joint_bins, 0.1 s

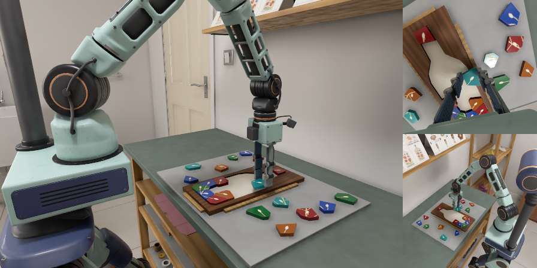R joints 25 42 21 107 -25 35 21, 506 -68 71, 1 -1 -100, -15 -99 0, 41. Torso joints 346. Base. Camera -7 -606 419, 46 84 -27, 87 -49 -3

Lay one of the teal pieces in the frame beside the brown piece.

127 123 128 141 125 120 126 66 128 128 128 128
